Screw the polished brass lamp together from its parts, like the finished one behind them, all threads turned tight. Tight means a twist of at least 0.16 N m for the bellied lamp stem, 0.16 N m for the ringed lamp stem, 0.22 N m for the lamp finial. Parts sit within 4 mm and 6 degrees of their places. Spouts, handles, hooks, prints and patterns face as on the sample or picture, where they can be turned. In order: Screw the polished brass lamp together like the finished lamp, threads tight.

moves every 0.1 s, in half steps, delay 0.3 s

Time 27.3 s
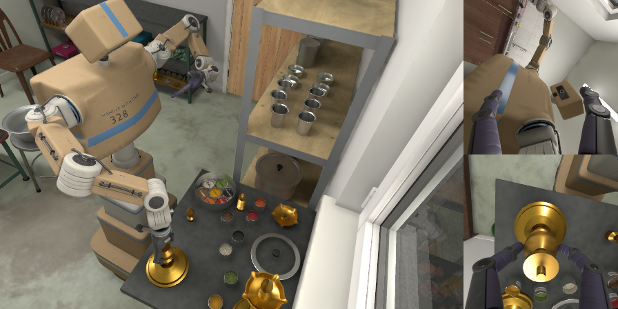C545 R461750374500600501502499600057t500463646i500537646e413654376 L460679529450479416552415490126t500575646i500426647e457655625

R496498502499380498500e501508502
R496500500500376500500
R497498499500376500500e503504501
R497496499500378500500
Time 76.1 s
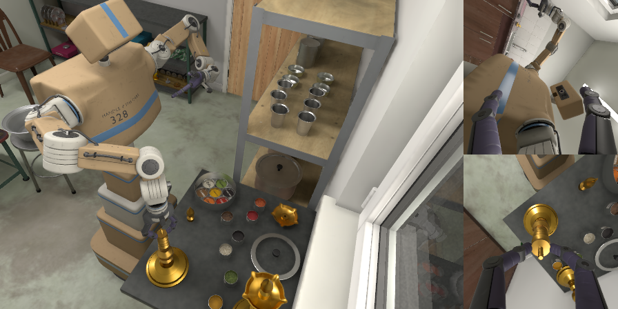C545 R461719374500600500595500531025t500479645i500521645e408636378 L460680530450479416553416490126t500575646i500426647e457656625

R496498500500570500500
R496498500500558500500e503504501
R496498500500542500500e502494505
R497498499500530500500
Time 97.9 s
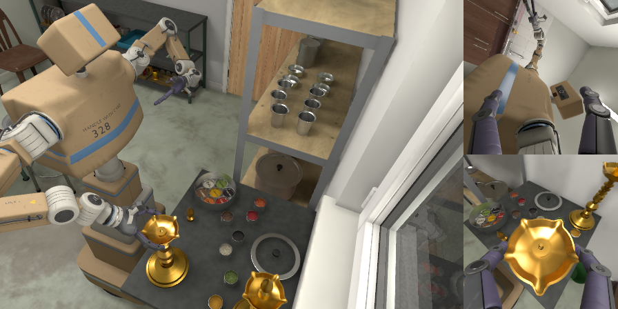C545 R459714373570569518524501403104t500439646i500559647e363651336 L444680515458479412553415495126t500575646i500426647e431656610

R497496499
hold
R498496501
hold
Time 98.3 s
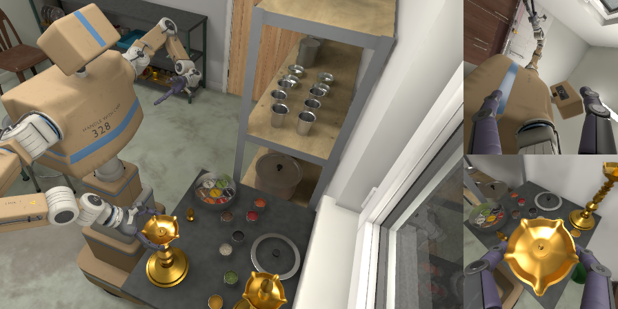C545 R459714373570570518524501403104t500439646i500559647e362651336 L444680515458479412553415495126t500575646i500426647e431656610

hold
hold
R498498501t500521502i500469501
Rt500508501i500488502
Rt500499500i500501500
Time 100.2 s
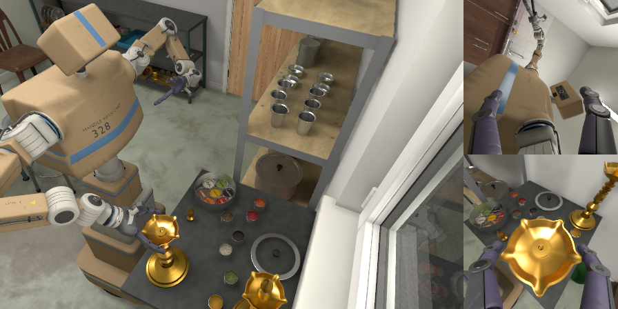C545 R459714373569570519525501403126t500428646i500571647e362650336 L444680515458479412553415495126t500575646i500426647e431656610

R525456544
R539468567
R548490583499498498500e595462526
R548510590e602470534
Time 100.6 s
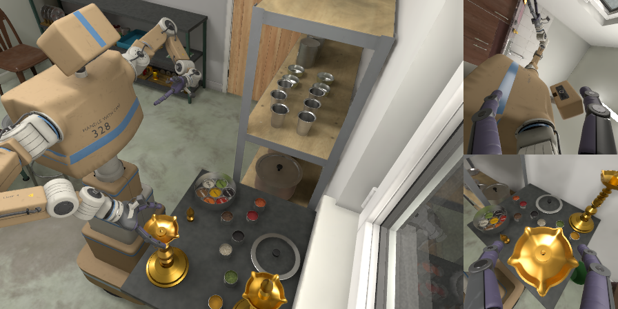C545 R461706376570569519525501403126t500428646i500571647e367645338 L444680515458479412553415495126t500575646i500426647e431656610

R542526590
R533536588501498497500
R518550580
R501562575
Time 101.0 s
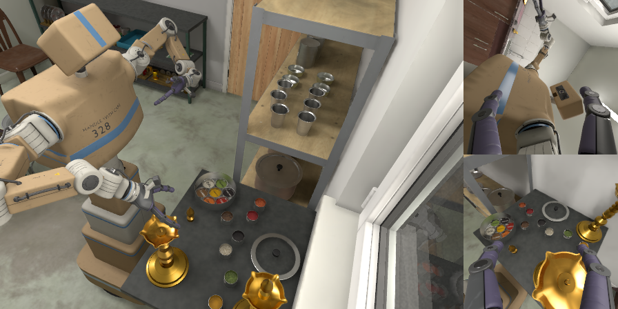C545 R471706394570569519526501403126t500428646i500571647e388639345 L444680515458479412553416495126t500575646i500426647e431656610

R480572563499498498500
R464580552499496498500e544556519
R457582541
R452584534501498497500
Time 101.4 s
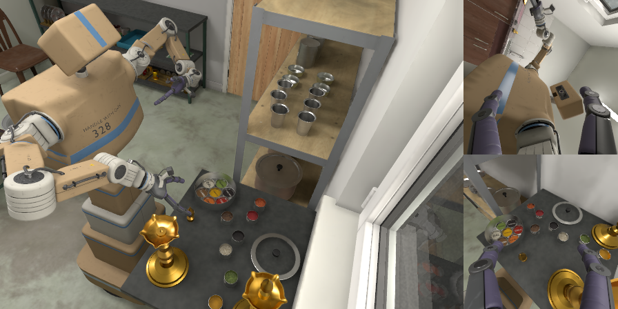C545 R475716409570569520526501404126t500428646i500571647e401643351 L444680515458479412553415495126t500575646i500426647e431656610

R458578526
R467572521
R480562517499498498500
R489550512
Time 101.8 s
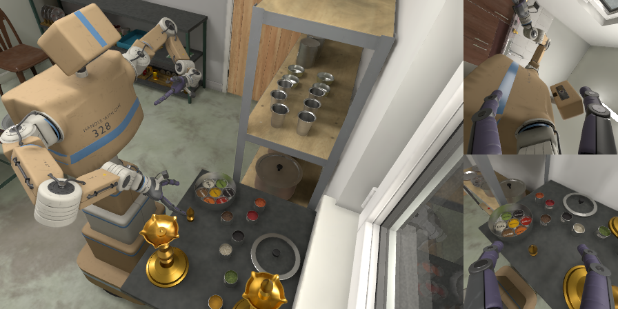C545 R466736420570568521528500404126t500428646i500571647e408662354 L444680515458479412553415495126t500575646i500426647e431656610

R496532506
R499518503
R500508500
hold
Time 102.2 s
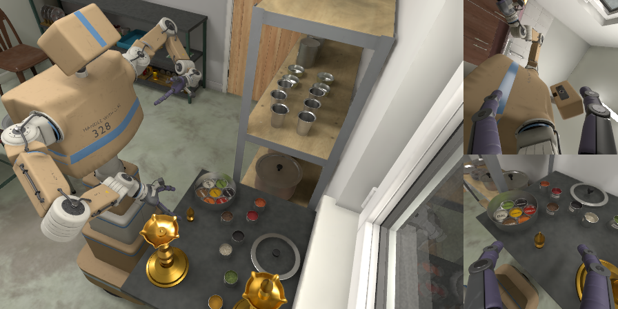C545 R463748423570568521529500404126t500428646i500571647e407674354 L444680515458479412553415495126t500575646i500426647e431656610

hold
hold
hold
hold
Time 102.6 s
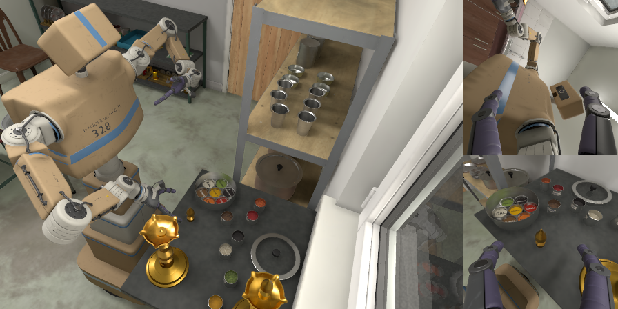C545 R463750423571568521529500404126t500428646i500571647e407676354 L444680515458479412553415495126t500575646i500426647e431656610

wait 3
R504510501t500511500i500490500
R513524502t500512500i500489500e513510515
R521536506t500511500i500489500e523512524
R526544508t500507499i500490499e524518530
R530548509t500505500i500490500e521526531
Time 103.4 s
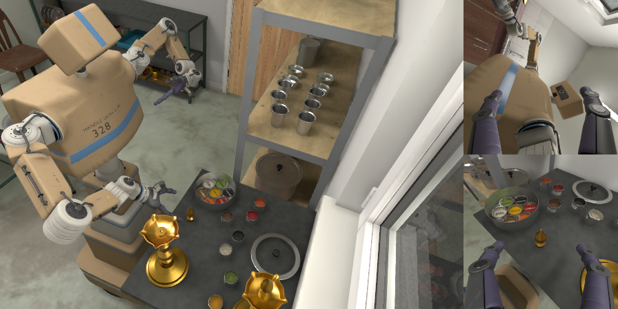C545 R465753424571567521529500404110t500437647i500563647e408677356 L444680515458479412553415495126t500575646i500426647e431656610

R530546507t500504500i500489500e519528532
R525538507t500506500i500488500e512524524
R521526506t500507500i500489500e509520520
R514518504t500508500i500489500e507512517
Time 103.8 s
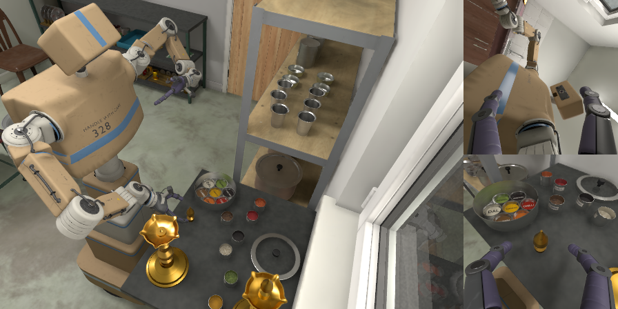C545 R471762425571568521529500404093t500444646i500553647e412680361 L444680515458479412553415495126t500575646i500426647e431656610

R509510501t500508500i500488500
Rt500508500i500488500
Rt500508500i500495500
Rt500507500i500495500
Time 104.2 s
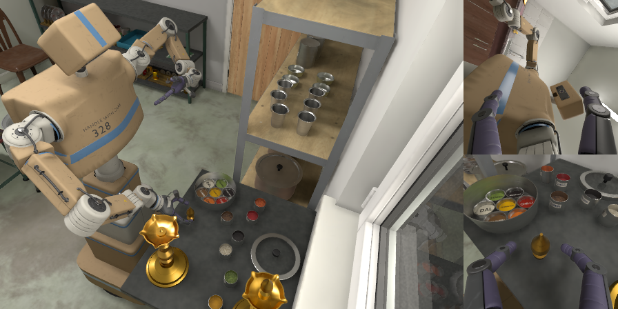C545 R475768427571568521529500404072t500452646i500540647e414684365 L444680515458479412553415495126t500575646i500426647e431656610

Rt500511500
Rt500505499i500489498
Rt500501500i500499500
Rt500504499i500495499
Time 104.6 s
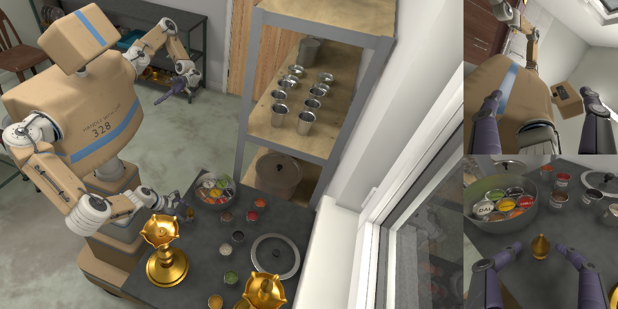C545 R476768427571567521529500404052t500463646i500531647e414685366 L444680515458479412553415495126t500575646i500426647e431656610

Rt500511498i500488497
Rt500511500i500490500
Rt500510501i500497501
Rt500500501i500498500
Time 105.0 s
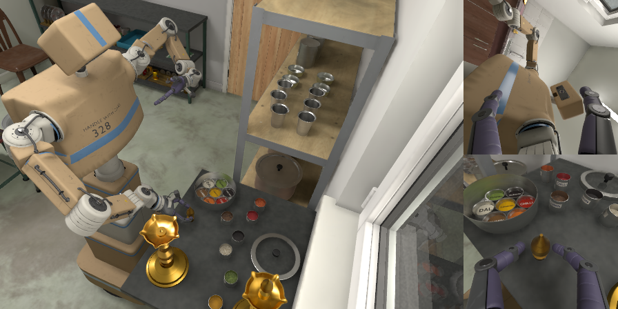C545 R476768427571567521529500404038t500470645i500524646e414685366 L444680515458479412553415495126t500575646i500426647e431656610

Rt500508497i500483493
Rt500516493i500469486
Rt500520491i500468484
Rt500523491i500467484
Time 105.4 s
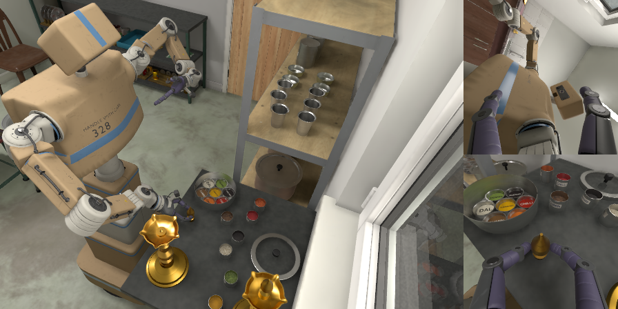C545 R476768427571567521529500404030t500475646i500521646e414685366 L444680515458479412553415495126t500575646i500426647e431656610

hold
hold
R498486501
R497472499
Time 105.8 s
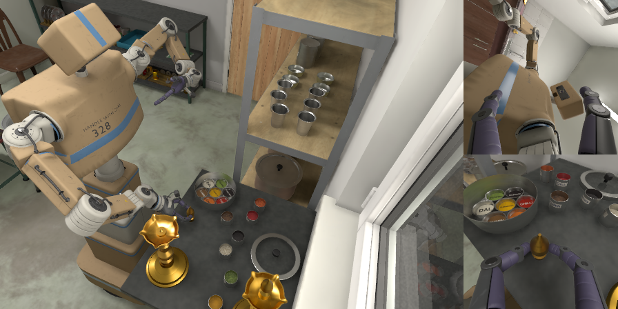C545 R476768427571567521529500404027t500476645i500519645e414685366 L444680515458479412553415495126t500575646i500426647e431656610

R499452496
R497436497
R498416492
R496402487
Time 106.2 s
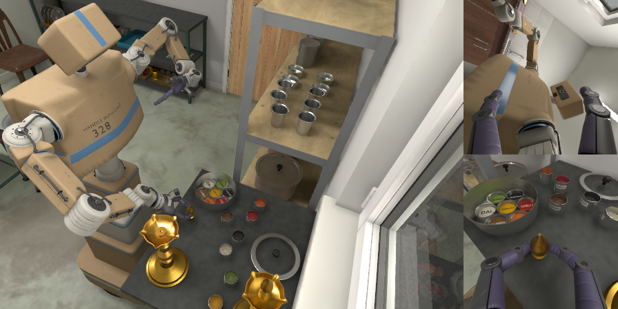C545 R476763427571567521529500404027t500476645i500519645e414682364 L444680515458479412553415495126t500575646i500426647e431656610

R496394480500504500500
R494392475500510500500
R493392466500514500500
R493398458500514500500e489410493
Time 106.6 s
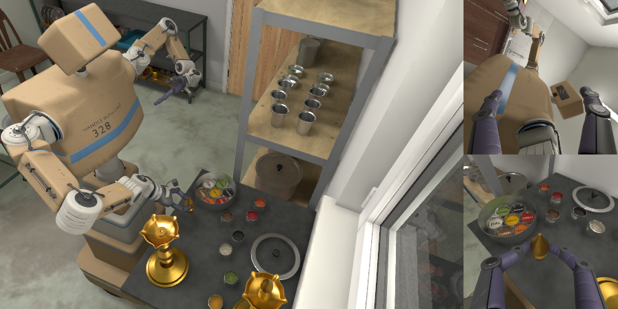C545 R475747425571567521529500404027t500476645i500519645e413672360 L444680515458479412553415495126t500575646i500426647e431656610

R494400447500514500500e478406490
R490404438500516500500e463412484
R486410431501516502500e451426478
R484414425501516502500e439438474
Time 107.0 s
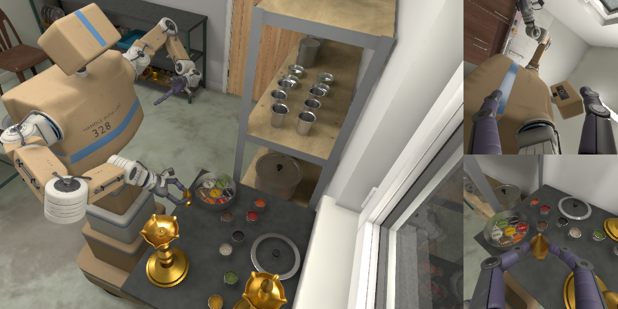C545 R474726417572567515521500402027t500476645i500519645e411655357 L444680515458479412553416495126t500575646i500426647e431656610

R481420422500514500500e429450470
R476426419500514500500
R469432416500516500500
R462440416500516500500
